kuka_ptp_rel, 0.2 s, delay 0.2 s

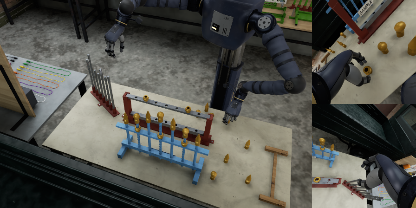R joints 97 46 -79 84 -110 77 -141, 660 -261 492, 0 0 -100, 100 0 0, 40, tips 15 20 125, 24 74 126, 6 74 125, -10 40 66, -21 39 59. L joints 43 55 -124 120 -20 -73 124, 270 239 34, 0 0 -100, -99 -13 0, 44, tips 15 -17 124, 23 -77 126, 7 -76 126, -10 -41 66, -21 -39 60. Torso joints 850. Base. Camera 1343 652 1252, -51 -48 -71, -68 73 -1

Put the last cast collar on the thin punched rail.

R: PTP_REL {A1 -0.02, A2 -0.07, A3 -0.01, A4 -0.13, A5 0.00, A6 -0.03, A7 -0.06}
R: GRIP(40.2)
L: PTP_REL {A1 -0.13, A2 -0.10, A3 0.05, A4 -0.25, A5 -0.05, A6 0.11, A7 0.09}
L: GRIP(43.9)
